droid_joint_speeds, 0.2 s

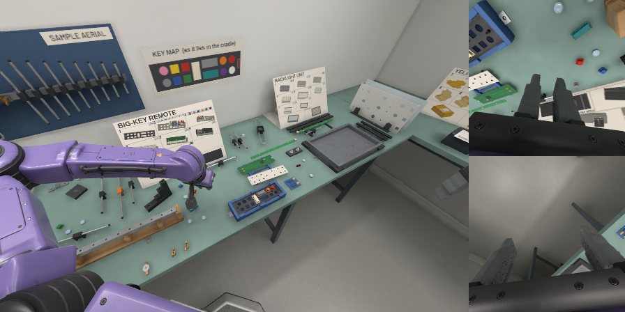R joints 149 73 46 94 -28 -129 62, 461 -450 1164, 0 0 -100, 0 100 1, 94. L joints 117 62 57 131 -83 -81 96, 454 212 991, 34 1 -94, -3 100 0, 22. Torso joints 797. Base. Head 14 46. Camera 129 20 1515, 68 17 -72, 25 -97 0

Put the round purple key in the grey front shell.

[0.00, 0.00, 0.00, 0.00, 0.00, 0.00, 0.00, 0.00, 0.34, 1.18, -0.14, 0.23, 0.05, -0.37, -0.68, 0.77, 0.000, 0.000, 0.000, 0.00, 0.00, 0.00]
